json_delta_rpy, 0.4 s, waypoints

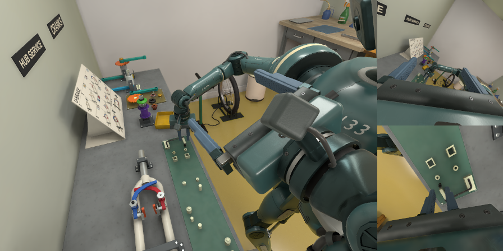R 415 -375 888, 0 -1 -100, 100 -3 0, 24. L 338 69 1357, 38 -92 -7, -85 -37 38, 110. Base. Camera 404 309 1518, -1 -77 -63, -100 6 -5

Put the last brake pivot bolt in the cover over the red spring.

{"right": {"position": {"x": -0.7, "y": 0.6, "z": -37.7}, "rotation": {"roll": -0.4, "pitch": 0.3, "yaw": 4.5}}, "left": {"position": {"x": 0.1, "y": 0.2, "z": 0.0}}, "base": {"forward": -0.1, "left": -0.1, "turn_left": 0.0}}
